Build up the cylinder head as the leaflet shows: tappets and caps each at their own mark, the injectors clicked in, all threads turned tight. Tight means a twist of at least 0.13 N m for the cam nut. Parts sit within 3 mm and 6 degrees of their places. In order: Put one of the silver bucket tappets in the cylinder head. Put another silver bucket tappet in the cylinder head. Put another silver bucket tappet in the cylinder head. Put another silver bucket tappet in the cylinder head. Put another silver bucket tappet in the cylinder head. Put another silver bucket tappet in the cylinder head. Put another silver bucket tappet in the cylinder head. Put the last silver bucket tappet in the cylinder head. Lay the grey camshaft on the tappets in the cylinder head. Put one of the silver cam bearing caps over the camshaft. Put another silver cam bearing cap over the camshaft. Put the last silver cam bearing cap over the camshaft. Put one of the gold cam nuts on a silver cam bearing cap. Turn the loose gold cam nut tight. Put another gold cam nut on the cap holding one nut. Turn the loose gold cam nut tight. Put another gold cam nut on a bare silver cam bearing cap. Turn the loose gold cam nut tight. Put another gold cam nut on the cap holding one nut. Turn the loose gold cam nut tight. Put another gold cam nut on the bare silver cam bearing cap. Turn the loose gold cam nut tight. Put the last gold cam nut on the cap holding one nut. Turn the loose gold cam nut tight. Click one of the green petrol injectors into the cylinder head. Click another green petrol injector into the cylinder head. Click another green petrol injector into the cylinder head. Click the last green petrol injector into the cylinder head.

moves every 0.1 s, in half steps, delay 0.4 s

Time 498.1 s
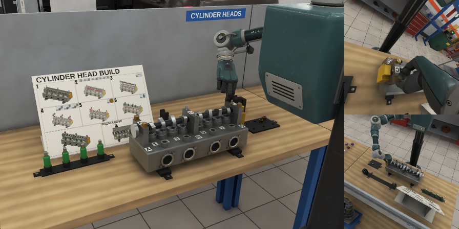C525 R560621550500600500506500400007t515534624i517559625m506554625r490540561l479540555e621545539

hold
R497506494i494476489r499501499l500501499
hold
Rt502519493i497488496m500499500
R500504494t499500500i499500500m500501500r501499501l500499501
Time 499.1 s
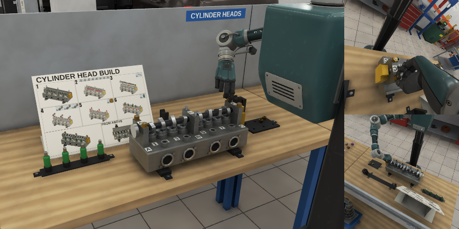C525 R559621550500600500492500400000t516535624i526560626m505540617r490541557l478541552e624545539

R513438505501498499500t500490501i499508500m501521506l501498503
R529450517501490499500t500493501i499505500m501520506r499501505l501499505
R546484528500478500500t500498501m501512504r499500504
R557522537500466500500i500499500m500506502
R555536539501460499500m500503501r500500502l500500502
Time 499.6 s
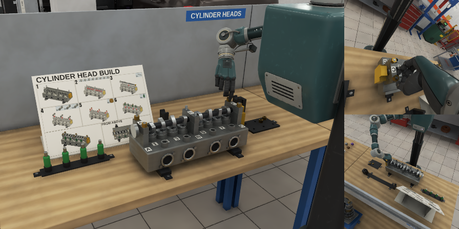C525 R559618550500600500493500400007t515532623i525563626m505544618r491540558l478540552e625543539

R551540534501456499500r500500502l500500502
R548540531501456499500m500501500r500500502
R548540531501456499500r500500502
R550540533501456499500
R550540533501456499500
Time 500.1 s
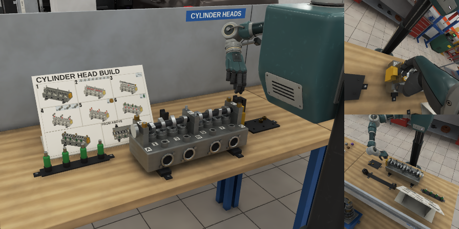C525 R570615558499600500513500401028t515525624i524569626m506568625r490540563l479539558e627542539

R550540533501456499500
R550538533501456499500
R550538533501456499500e492508500
R548538534503456500500
R547538533503456500500
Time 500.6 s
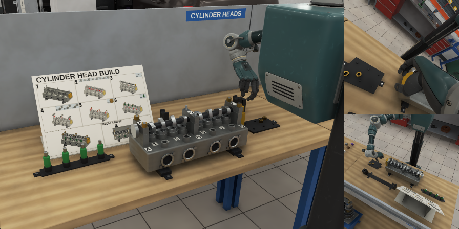C525 R583625567500600500550500413028t515525624i524569626m506569625r490541566l479539560e624546539

R550540533500458500500
R553542533501460499500
R546544528501468499500
R533544521503482500500
R519538512501492501500
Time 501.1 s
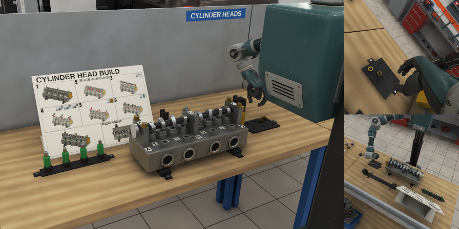C525 R596635576500600500579501439028t515525624i524569626m506569625r490541566l479539560e624548539

R508528503
R501516499
hold
hold
hold
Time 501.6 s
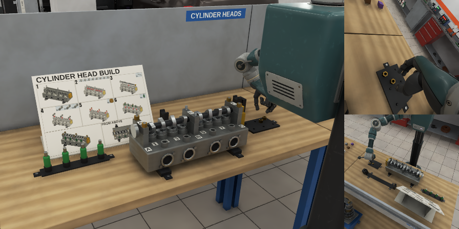C525 R606645582500600500591500457028t515525624i524569626m506569625r490541566l479539560e625553538

hold
hold
R499496496
hold
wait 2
R497510494500504500500
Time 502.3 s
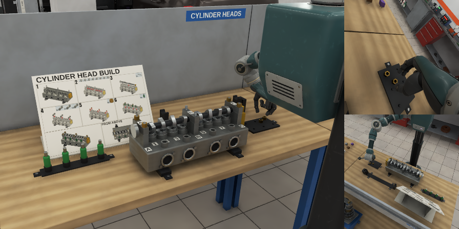C525 R606648583499600500591501458028t515525624i524569626m506569625r490541566l479539560e624555537

R496522493500508500500
R496536490500510500500
R495540491500508500500
R499534493
R499522496
hold
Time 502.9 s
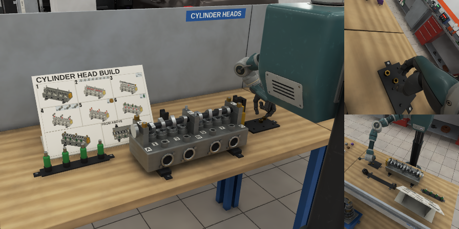C525 R606651582499600500589501455028t515525624i524569626m506569625r490541566l479539560e623556537

hold
hold
R500508497t501499500
R500510494
R500510494
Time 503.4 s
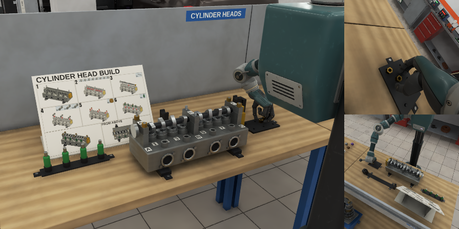C525 R605657582499600500588501453028t515525624i524569626m506569625r490541566l479539560e619562536

hold
Rt501498501
Rt502498501
hold
Rt501502501i500494500m500495500
hold
Rt501503501i500494500
Rt501504500i500494500m500495500
